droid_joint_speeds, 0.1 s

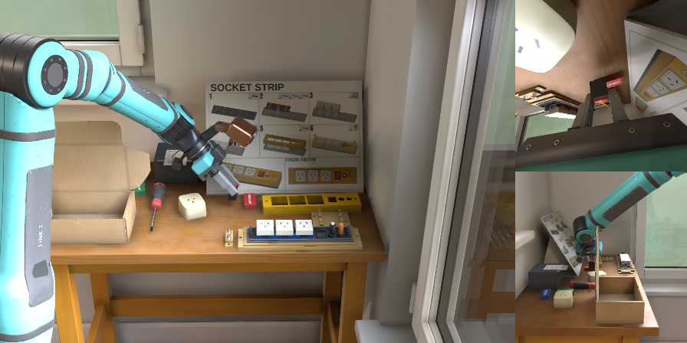R joints -16 9 117 -52 53 106, 729 47 59, 35 -55 -75, 84 54 0, 27. Base. Camera -410 -989 918, 68 57 -47, 64 -77 0

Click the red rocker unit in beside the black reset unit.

[0.33, -0.12, -0.02, 0.05, -0.19, -0.48, 1.00, 0.000, 0.000, 0.00]
